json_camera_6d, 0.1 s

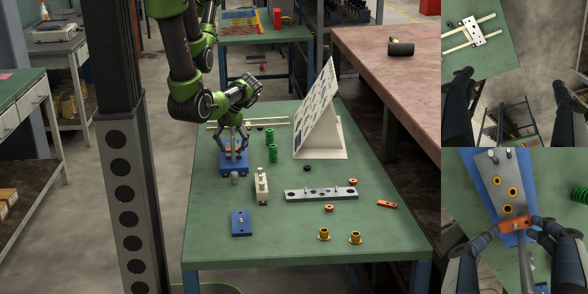R 41 3 1809, 7 92 39, 98 1 -21, 46, tips 0 -33 145, 12 35 147, -12 27 146. L -87 -459 2124, 0 84 55, -91 -22 34, 126, tips 0 75 145, 12 -74 147, -12 -74 147. Base. Camera 822, -6 -91 -41
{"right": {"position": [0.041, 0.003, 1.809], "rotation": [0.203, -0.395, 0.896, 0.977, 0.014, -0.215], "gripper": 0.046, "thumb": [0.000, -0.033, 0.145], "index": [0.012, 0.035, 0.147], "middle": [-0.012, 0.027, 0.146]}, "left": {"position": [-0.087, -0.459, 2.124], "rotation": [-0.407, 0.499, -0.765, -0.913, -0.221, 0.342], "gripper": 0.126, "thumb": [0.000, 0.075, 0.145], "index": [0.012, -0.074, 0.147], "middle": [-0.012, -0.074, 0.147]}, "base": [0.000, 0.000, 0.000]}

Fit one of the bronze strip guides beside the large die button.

{"right": {"position": [0.041, 0.008, 1.811], "rotation": [0.203, -0.396, 0.896, 0.977, 0.014, -0.215], "gripper": 0.032, "thumb": [0.000, -0.028, 0.145], "index": [0.012, 0.026, 0.146], "middle": [-0.012, 0.028, 0.146]}, "left": {"position": [-0.088, -0.459, 2.123], "rotation": [-0.407, 0.500, -0.764, -0.913, -0.221, 0.342], "gripper": 0.126, "thumb": [0.000, 0.075, 0.145], "index": [0.012, -0.074, 0.147], "middle": [-0.012, -0.074, 0.147]}, "base": [0.000, 0.000, 0.000]}
